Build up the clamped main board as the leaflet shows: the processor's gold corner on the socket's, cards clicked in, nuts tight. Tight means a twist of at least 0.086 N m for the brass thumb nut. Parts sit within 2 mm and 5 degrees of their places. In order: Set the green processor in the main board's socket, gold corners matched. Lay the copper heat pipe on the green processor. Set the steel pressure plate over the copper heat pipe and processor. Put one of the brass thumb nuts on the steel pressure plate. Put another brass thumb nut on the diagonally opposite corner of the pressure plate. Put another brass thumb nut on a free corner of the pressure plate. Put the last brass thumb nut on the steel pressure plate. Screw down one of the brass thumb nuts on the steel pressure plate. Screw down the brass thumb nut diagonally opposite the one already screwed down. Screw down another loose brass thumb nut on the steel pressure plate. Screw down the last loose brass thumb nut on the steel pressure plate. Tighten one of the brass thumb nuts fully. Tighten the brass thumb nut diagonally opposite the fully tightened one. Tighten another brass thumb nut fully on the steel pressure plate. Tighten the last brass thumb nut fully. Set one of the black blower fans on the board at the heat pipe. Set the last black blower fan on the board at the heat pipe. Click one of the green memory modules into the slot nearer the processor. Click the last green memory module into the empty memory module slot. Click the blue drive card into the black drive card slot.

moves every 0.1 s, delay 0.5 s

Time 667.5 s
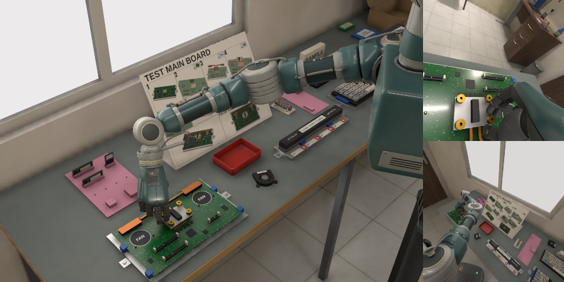C538 R464733474497599510520510403017t515531625i523562625m507562625r490541565l478540559e531666525

Ri501501501
R502500500
R502500500501501501500t500506499i500496500m500496500
R502500500501504501500t500506500i500495500
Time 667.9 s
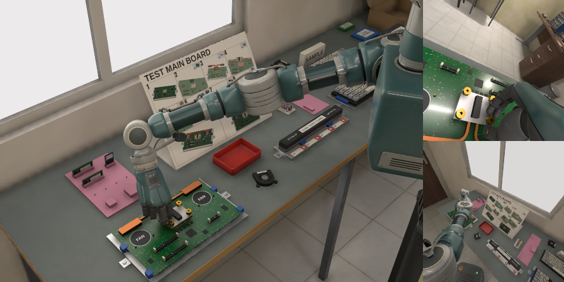C538 R463733474495599509542510410017t515531625i523562625m507562625r490541565l478540559e528664510

R502500500500510501500t500506500i500495500m500496501
R501500499500518500500t500502499i500499499m499500500e505503530
R501500499500528500500t501507497i499498499m499498499r500500499l501500499
R501500499500540501500t502512495i499496498m499495497r500500497l501500497
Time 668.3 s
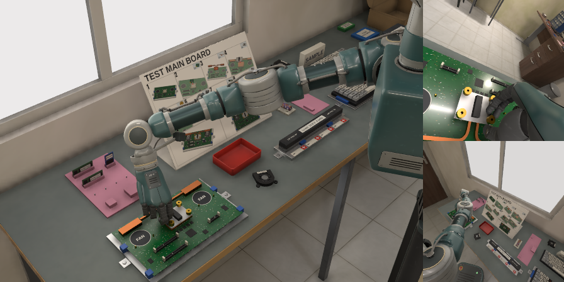C538 R463733474495599510541511410016t515531625i524562625m507562625r490541565l478540559e528664510

R501500499500547501500e513500548
R500499498499545501500r500500497
R500499498499541501500t502511497i499495499m500495498r499500497l500500498
R500499498499539500500l500500498
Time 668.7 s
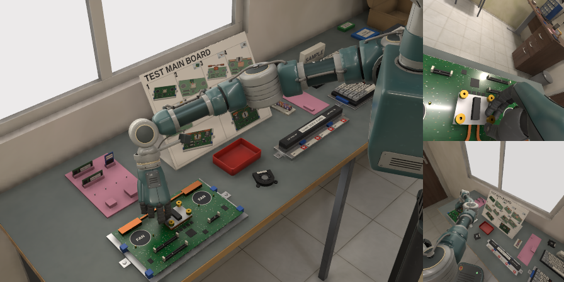C538 R463733474496599511523512404009t514534625i524558625m506559625r490541565l478540559e529665519

R500499499499539500500t503512496i498494498r500500497l500501498e505500511
R499500499499539500500t503513496m500495498r500501497l501501498e509516506
R499500500500542501500e512532499
R499499501500548501500r500501498l500501498e509532491
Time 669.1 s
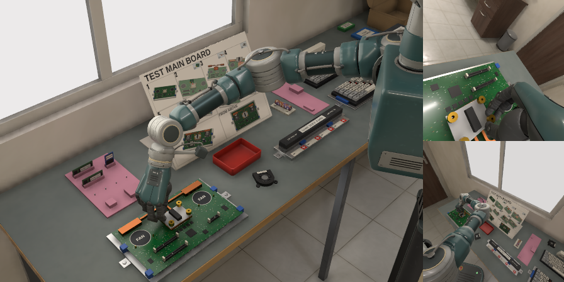C538 R463734474501599511462511408006t514536623i524557625m506558624r491541562l479540556e534665538

R499499502500553501500
R498499502500556501500
R499500502500557500500i499493498r500501499l500500499e492510466
R499500502501557500500e489504460
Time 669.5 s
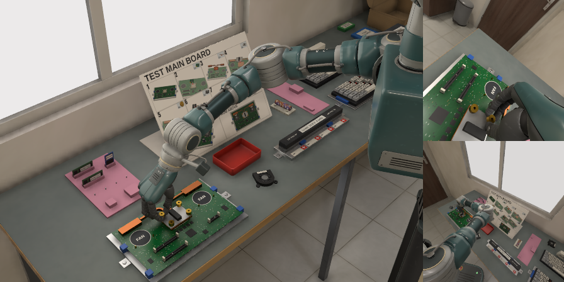C538 R463734474505600507420508441006t514536624i523557625m506557624r490541559l479541553e536665544

R500500501501557500500e486497456
R500500501501557500500e486491453
R501499502500557500500e486486451
R501500502500557500500e488482448
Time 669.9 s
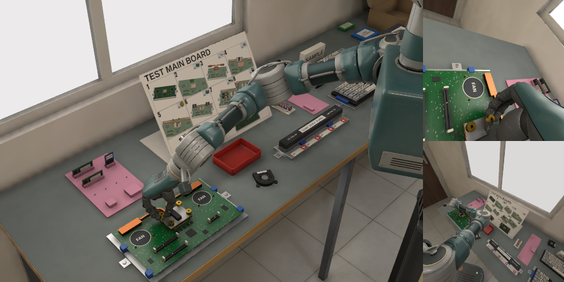C538 R463734473506600500401506512006t515536624i524557625m506556624r490542557l478541552e539676538

R502500502501549500500
R502499501501528499500
hold
hold
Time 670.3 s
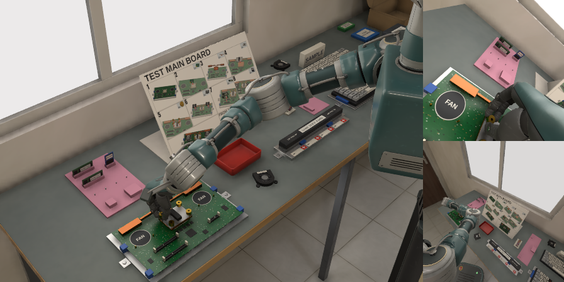C538 R463733473503600495440506580006t514535624i524556625m506556624r490542556l478541551e534676521

R501499502500497500500t503512496i499495498m500497499
R501499502500491500500t501505499i499498500m500499500
R500497502500475500500t500499500i500501500m500501500e499498528
R500495502500457500500i500501500
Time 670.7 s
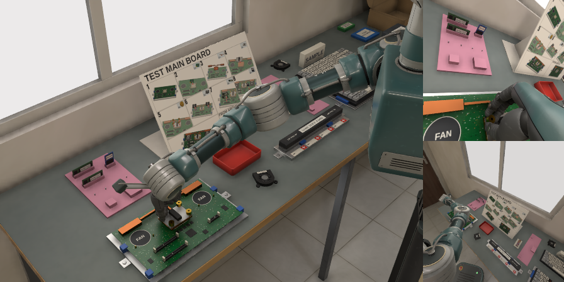C538 R463733473498600494491506599006t514535624i524556625m506556624r490542556l478541551e531671504

R500496501501445500500t500499500i500502500m500502500
R501498500501441499500t500499499i500503500m500503500e504492551
R501499499501439499500t499499499i500503500
R501500499500438499500e507486546
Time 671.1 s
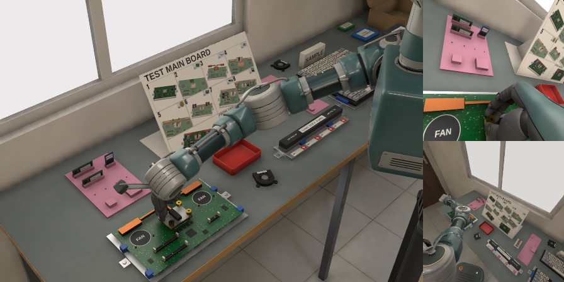C538 R463733473499600494482506598007t514535624i524557626m506557624r490542556l478541551e531671505

R501500498500439499500
R502499498500441499500t501500500i500502500m500501500r500499502l500499501e507486531
R502499497500448500500m500502500r500498506l501498505e504484521
R501499498499455500500m501502501
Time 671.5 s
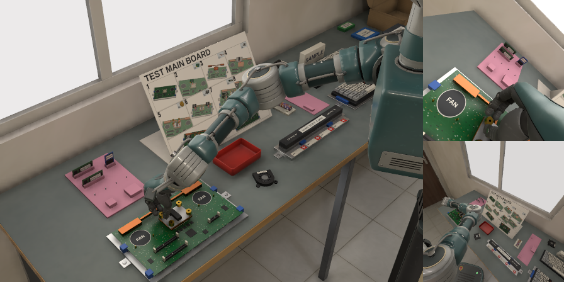C538 R463732474505600498419505558013t514531624i524559625m506559624r490542556l478541551e532670524

R501500498499459500500l500500503
R501500499500461500500r500500503l500500502
R501499499500462500500
R501499498500462500500l501499502
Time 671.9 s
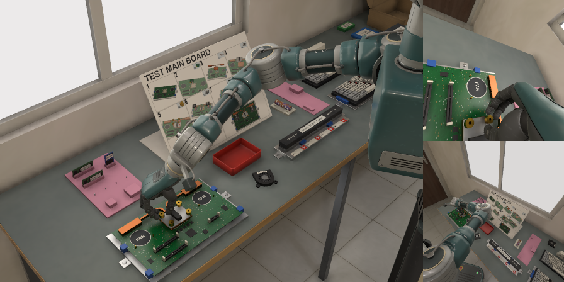C538 R463733474507600505403508478015t514531624i524561625m506561624r490542558l478541552e535664540

R502500498500460500500r500500502l500500502
R502501499500457500500l500500502
R502501499500456500500
R502502498500460500500
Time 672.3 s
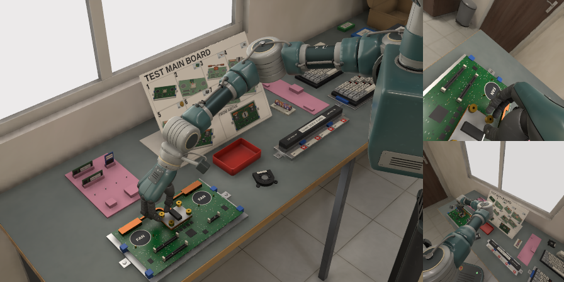C538 R463733474504599509431509429016t515531624i524562625m507563625r490540563l478540557e535661544

R502501498501464500500
R502502499501467500500
R501501500501471500500
R502501500500482500500
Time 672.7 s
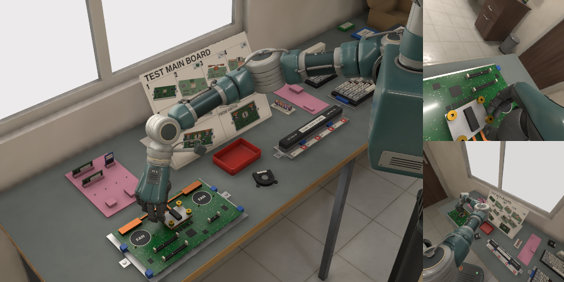C538 R463733474500599511482511402016t514531624i524562625m507563625r490540566l478539559e534665537

hold
R502500501501499501500i500502501
Ri500503501
hold
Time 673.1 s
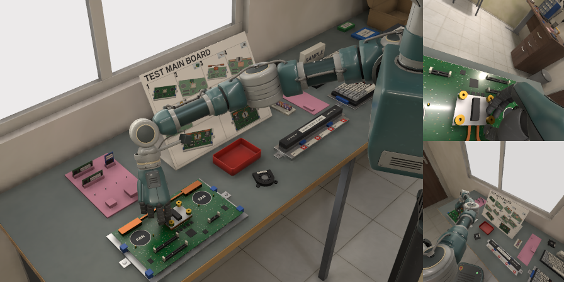C538 R463733473496599510532511406016t514531624i524562625m507563625r490540566l479539559e530666520

hold
R502501500500503500500t501502500i500498500m500496500
R502501500500507500500t501504500i500496500m500495500
R501501501500515500500i500496500m500495500e503503526
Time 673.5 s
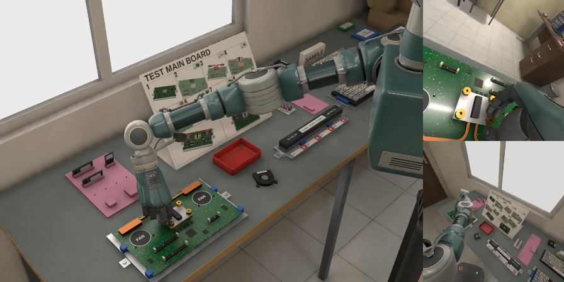C538 R463733473494599510542512410016t514531624i523561625m507563625r490540566l479539559e528664511

R501500501500524500500t501500500i500499500m500499500
R501500501500537500500t501504499i500500499m500499499
R501501500500546500500t501509497i500498498m499496497r500500497l500500498
R501500500499547501500t501513496i499495498m499494497l501500497e512498543
R500500499499544501500
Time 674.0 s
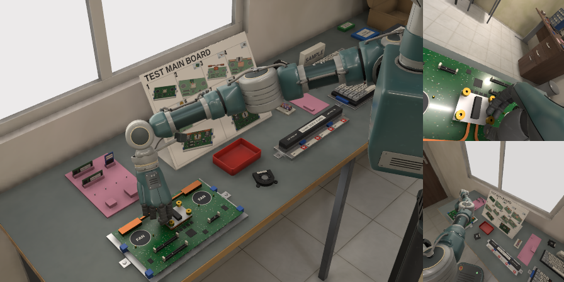C538 R463733473495599510538511408013t515532624i523560625m507560625r490540566l479539559e529665514

R500499499500541501500t501510497m500493497r500500497l501501497
R500500499500539500500i499495499
R500499500499538500500r500500497l500500498e504504508
R499499501500539500500r499500497l500500498e509521503
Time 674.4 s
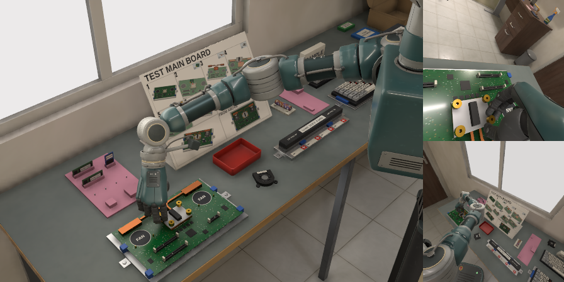C538 R463734474500599512491512401009t515534624i523558624m506558625r490540565l478539559e532666532

R499500501500545501500e511535495
R499500502501551501500r500501497l500501498e507532486
R499499502500555501500t500509497i499496498m500495498r500501498l500501498
R499499502501556501500t500510497i499495498m500494498
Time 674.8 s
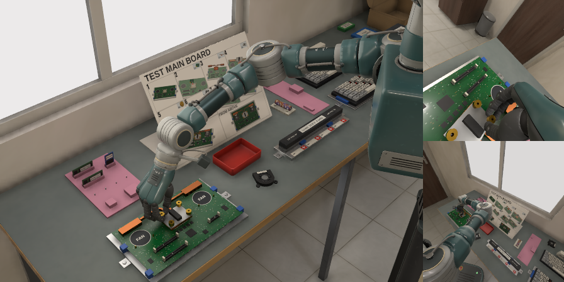C538 R463734474504599509437510423007t515535623i523557624m506558625r491540561l479540555e535662542

R500500502501557501500r500501499l500501499e492510462
R500500502501557500500t500510497i499496499m499496498e489500459
R501500502500557500500t499509497i499497499r500501499e485490457
R502500502500556500500t499508497i500498499m500498499r499501499e486487454
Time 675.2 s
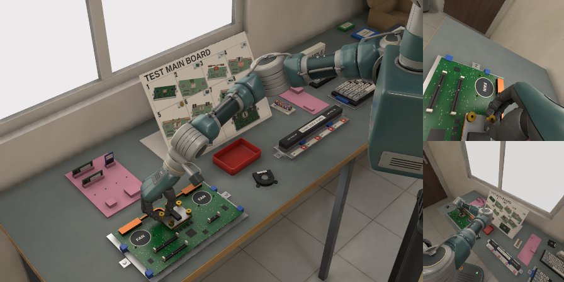C538 R463734473507600504404508475007t516535623i523557625m506557625r490540558l479540553e538673541

R502499502501556500500t500510497m500497499e489486450
R503499501501554500500t500512496i499497499e491483448
R503499501501536500500t501513496r500501500
R502499501500515500500t501513496i499496499m500495498
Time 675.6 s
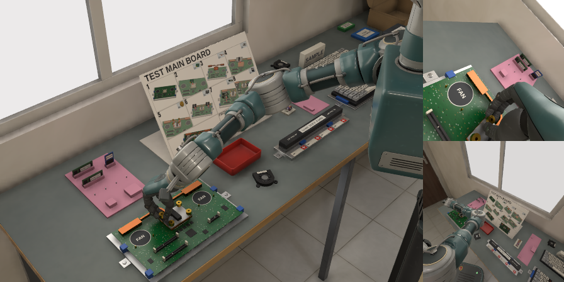C538 R463734473506600497415507553007t516534624i523556624m507556625r490542556l478542551e536677527

hold
hold
R502500501500496500500t501510497i499497499m500496498
R502499501500490499500t500504499i500499500m500499500
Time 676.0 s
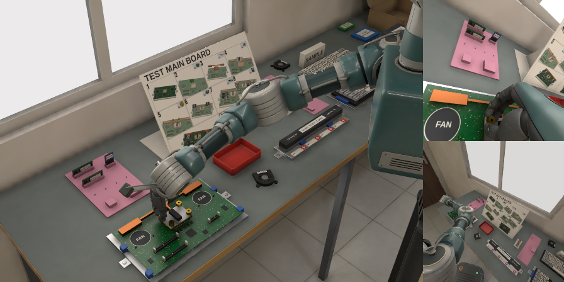C538 R463733474500600494478506597007t515534624i523556624m506557625r490542556l478542551e531672508

R501497501500474499500t499500500i500501500m500501500
R500495501499456500500t499499500i500501500m500502500e499498544
R500496501499444500500t499499500i500502500m500502500e501493554
R501498500500440499500t500499500i500502500m500502500e504490553
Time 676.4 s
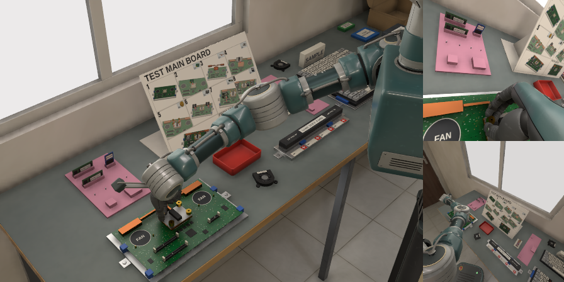C538 R463733474498600494492506600007t515534624i523556624m507556625r490543556l478542551e531670504

R501500498500438499500t500500499
R501500497499438500500e509489547
R502500497499438500500
R502499497499440500500e507485532
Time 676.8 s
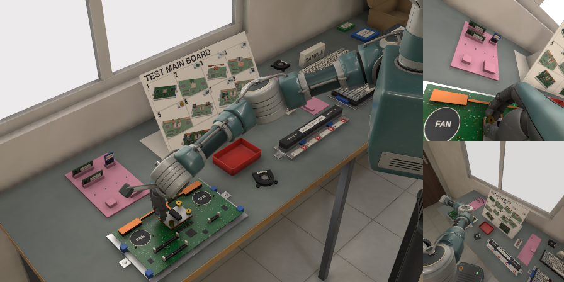C538 R463732474502600495460505591010t515532624i523557625m507558625r490543556l478542551e531670514

R503499497499447500500t500501500i500501500m500502500r500499501l500499501
R502498498499455500500e501487512
R502499497499459500500
R501498498499460501500
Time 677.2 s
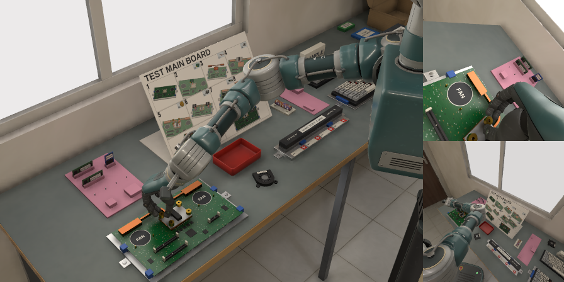C538 R463733474507600500405507530014t515531624i523559625m507560625r490543556l478542551e533666534

R502499498499461501500
R502499498500462500500
R502500498500460500500
R501501498500457500500
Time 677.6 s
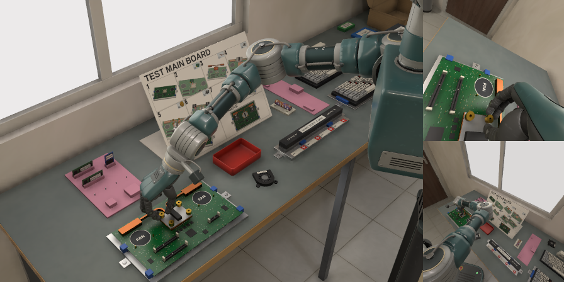C538 R463733474507600506410509457014t515532623i524560625m507561625r490542557l478541552e535661543

R502502499500456500500i500501500r500500502l501500502
R502502498500460500500m500501500r500499504l501499502
R502501499500466501500r500499504l501499504
R501501499500470501500t500499501i500501501r500499505l500499504
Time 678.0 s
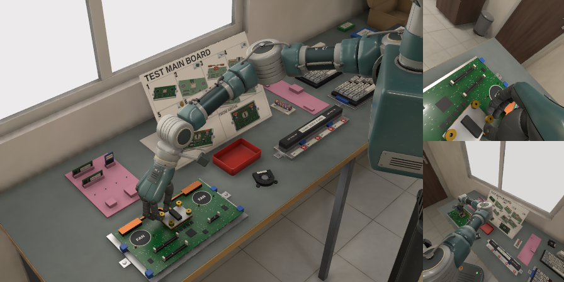C538 R463733474503599510446510416014t515532623i524560625m507562625r490542557l478541552e535662542

R501501500501471500500i500501501r500499505l500499504
R502501499501479500500r500499503
Ri500502500r500500502
Rl501500501
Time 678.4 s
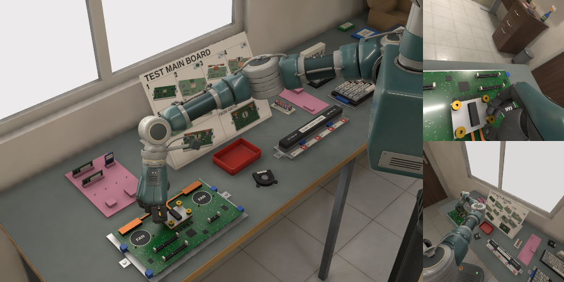C538 R463733474499599511502511401014t515532623i524561625m507562625r490542559l478540554e532666529

hold
Rt500502500i501502501m500499500r500500501
R502500500501502500500t500505500i501497501m500495500
R502500501500505500500t500505500
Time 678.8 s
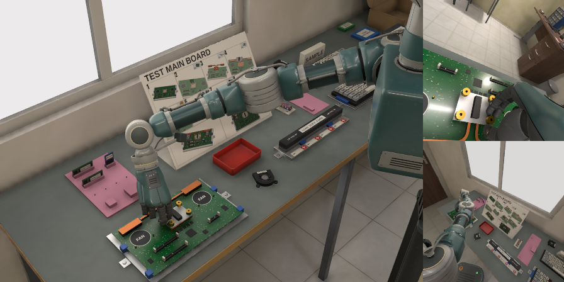C538 R463733473495599510540511409016t515531624i523560625m507563625r490540565l478539558e528664511

R501501501500513501500t500501500i500495500m500495500
R501501501501521501500t500504499i500499500m499500500
R501501501501533501500t501509497i499498499m499499499r500500498l500500499e510507548
R500501501500544501500t502515495i499496498m499496497r500500497l500500497
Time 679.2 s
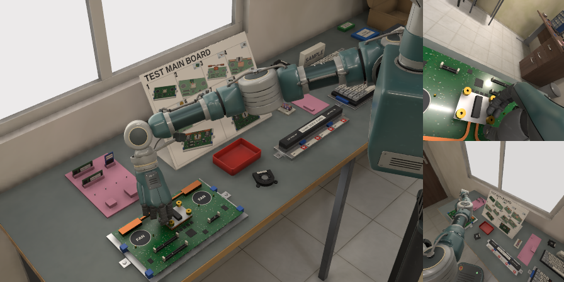C538 R463733474495599510541511410016t515531624i523561625m507562625r490540566l479539559e528664510

R500500501499547501500t502515495m500495497l501500497
R500500500499545501500i499494498m500494498r500500497
R500500499500542501500t502511497m500494498r500500497l501501498e506490525
R500500500500541501500l500500498e505493518
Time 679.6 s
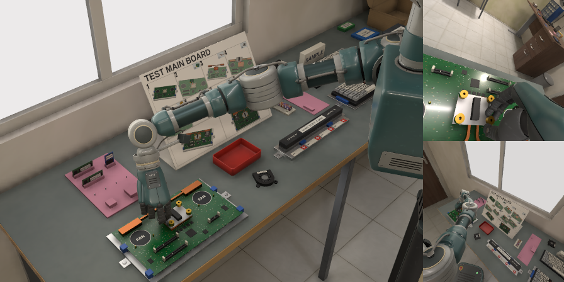C538 R463733473496599511526511404010t515532625i524557626m507558625r490540566l479539559e530666520

R499500500499540500500r500500497l500500498e508509510
R499500501499541500500t501508497i499496498m500496498l500500498e512526503
R499500502500545500500t501509497r500501497l500501498e510529495
R499500502501549501500l500501498
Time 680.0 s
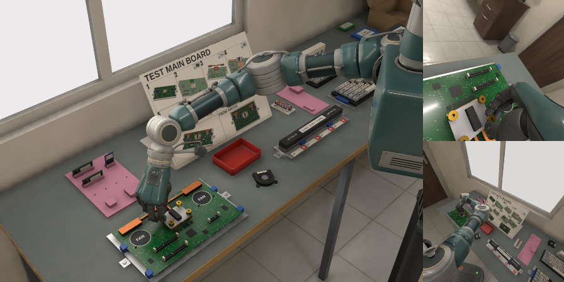C538 R463734474502599510465510407006t514536624i524557625m506558625r490540563l479539556e535667538

R499500502501553501500i498494498r500501498
R499500502501555501500l500501499
R499499502500557501500t501511497i498493498r499501499
R499500502500557501500t501513496i498492498l500501499e491507458
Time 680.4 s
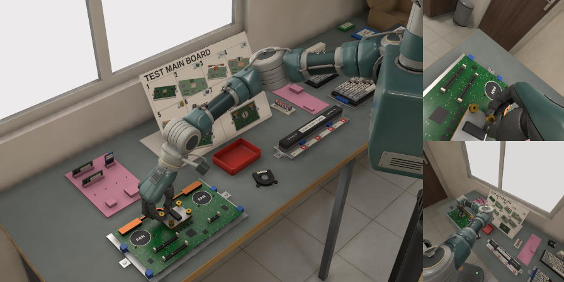C538 R463734474506600507420509441007t515536624i524557625m506558625r490540560l479539554e538670544

R500500502500557500500i499493498r500501499e485492456
R501500502501556499500t501515495i499494498r500501499e481480455
R501500502501556499500t502515495e483478451
R501500502501556500500r500501499e488480447
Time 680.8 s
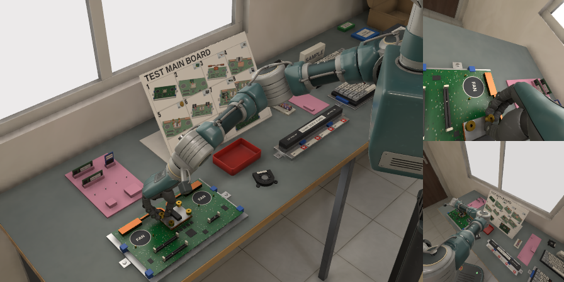C538 R463734474507600501401507510007t515535624i524558625m506556624r490541557l479540552e539678536

R502499502501541500500
R502499502501519500500
hold
hold
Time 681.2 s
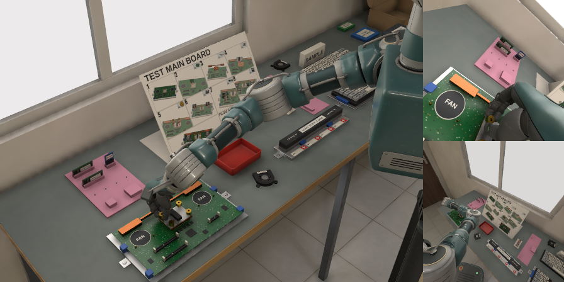C538 R463734474503600494439507579007t514534624i524556625m506555623r490542556l478541551e534676519

R501500502500497500500t502510497i499497499m500498499
R501499502500491499500t500502500i500499500m500499500e499496510
R500497503500474499500t500499500i500501500m500501500
R499495502500457499500t500499500i500501500m500502500
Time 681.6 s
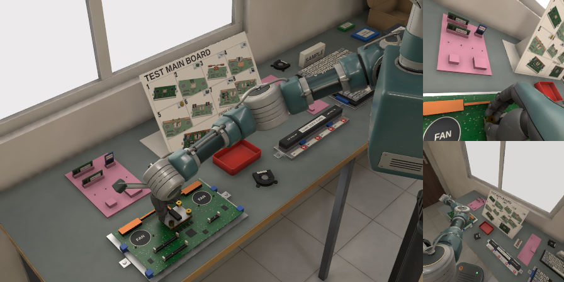C538 R463733473498600494491506599006t514535624i524556625m506556624r490543556l478541551e531671504

R500496501499445500500t500499499i500502500m500503500e502495553
R500498500499440500500t500500499i500503500m500503500e504491554
R501499499500438499500t500500499
R501500498500438499500e508489544
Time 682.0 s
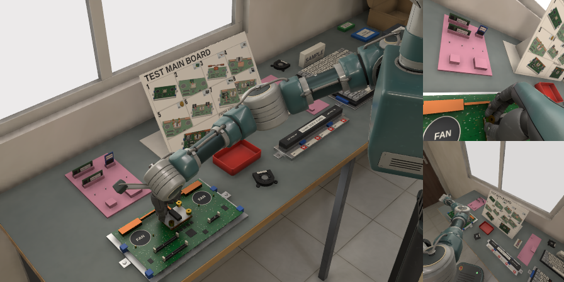C538 R463733474499600494486506599007t514534624i524556625m506556624r490543556l478541551e531671505

R501500497500439499500i500501500
R502499497500441500500i500502500m500501500r500499502l500499501e507486531
R502499497499447500500e503483521
R501499498499455500500l500499501
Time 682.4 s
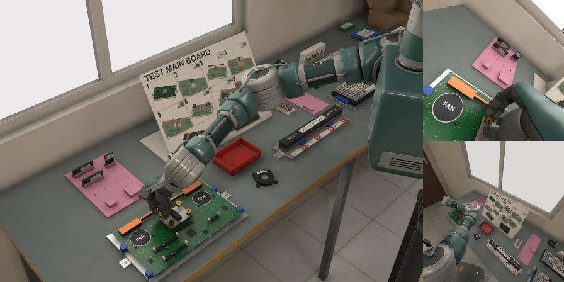C538 R463732474504600496426506567014t514530625i524558625m506559624r490543556l478541551e532669525

R501499499499459500500m500501501r500500502l500500502
R501499499499460500500t500499501
R501499499499461501500r500500502
R501500498499462501500l501500501
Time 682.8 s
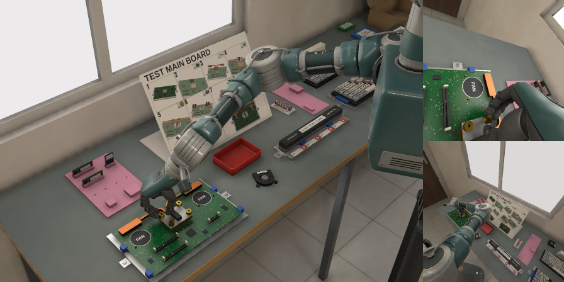C538 R463733474507600504401508488015t515531624i524560625m506560624r490543556l478541551e535664541

R501500498500460500500r500499501l501500501
R501500498500457500500r500499501l500500502
R501501498500456500500r500500502
R502502498500461500500r500500502
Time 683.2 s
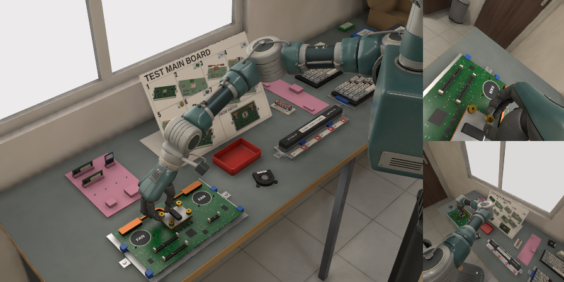C538 R463733474505599509426510434014t515532624i524562625m506562625r490542559l478541553e535661544

R502501499500466500500i500501500r500499503l500500502
R501501500501469501500m500501500r500499503
R501501500501471501500r500499503
R502501499501480500500l501499503
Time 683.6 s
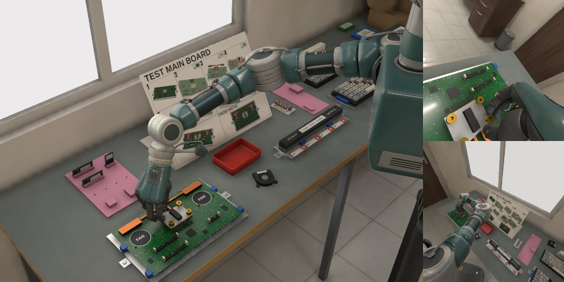C538 R463733474501599511474511404016t515530625i524562625m506562625r490541560l478541554e534666537

Ri500501501
hold
hold
Ri500503501
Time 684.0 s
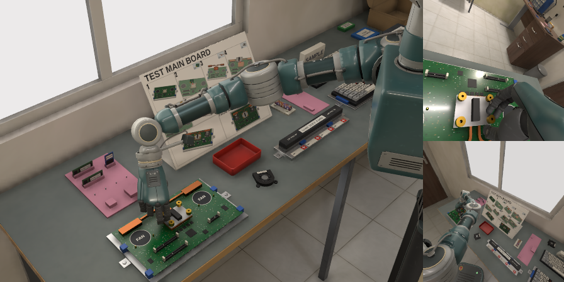C538 R463733474496599510525511404017t515530625i524562625m506562625r490540563l478540557e530666521

hold
R501501500500501501500t500506500i500497501m500496501r500500501
R501501500500504501500i501496500m500496500
R501501500500509500500t500506500i500495500m500495500
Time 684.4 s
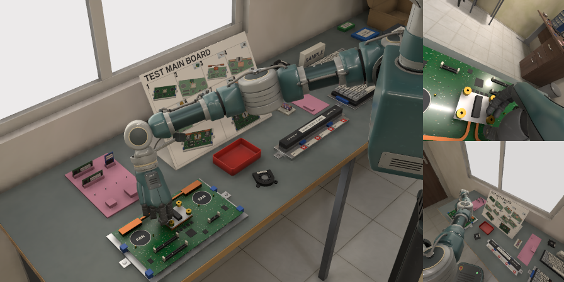C538 R463733474495599510542511410017t515530625i523561625m506563625r490540565l479539559e528664511

R501501501500518500500t501504498i500498499m500499499
R501501500501528501500t501508497i499497499m500498499r500501498l500500499
R501501500500540501500t502514495i499495498m500496498r500500497l500500497e512506552
R501501499499547501500t502514496i499494498m500494498l501500497
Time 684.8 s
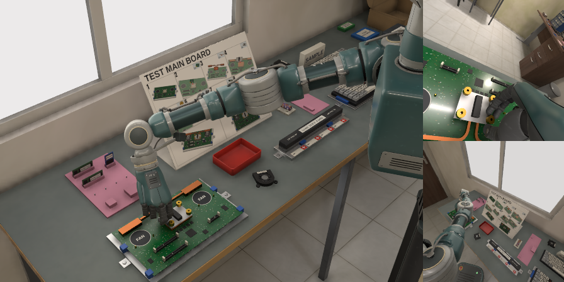C538 R463733474495599510541511409013t515533625i523560626m506561626r490540566l479539560e528664511

R501500499499546501500t503514496r500500497
R500500499499543500500i498494498m499494497r500500497l501501498
R500501499500541500500l500500498
R500500499500540500500t502512496i499495498r500500497l500500498e507502513
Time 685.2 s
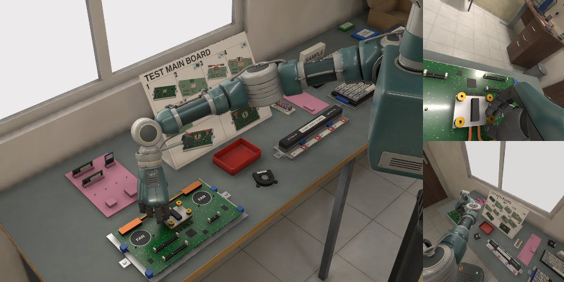C538 R463734474497599511512512401008t514535624i524557625m506559625r490540565l479540559e530667523

R499500500500540501500t502513495i499494498m500495498l500500498e510519506
R499500501500543501500t502511496i499495498m500496498r500500497l500501498e512530498
R499500502500548501500t502513496r499501498l500501498
R498500502500552500500t502513496i498494498m500495498r499501498l500501498
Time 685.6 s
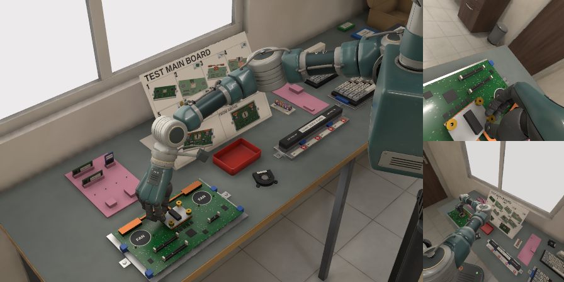C538 R463734474503600509450510414006t514536624i524557625m506558625r491540561l479540556e535666540

R498500501500554500500t502511497m500496499
R499500502500556501500t502513496i498493498m500497499r500501499
R499500502501557501500t502514495l500501499
R500500502501557500500t502515495r500502499e487500456
